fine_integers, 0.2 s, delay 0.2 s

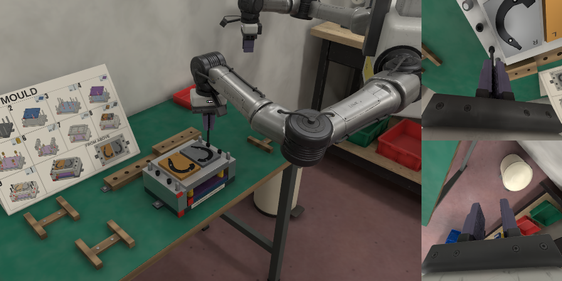R 522 -213 187, 0 1 -100, 28 -96 -1, 28. L 545 347 162, 0 0 -100, 92 38 0, 6. Base. Camera 312 1279 754, 19 -80 -56, -97 -24 1
52248,-21252,18656,-31051,-4354,-27,2781,54465,34697,16239,-17459,-26105,-50,565,0,0,0

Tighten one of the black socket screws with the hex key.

52258,-21250,18668,-31050,-4352,-25,2781,54491,34687,15757,-17424,-26130,-52,0,-6,-4,3
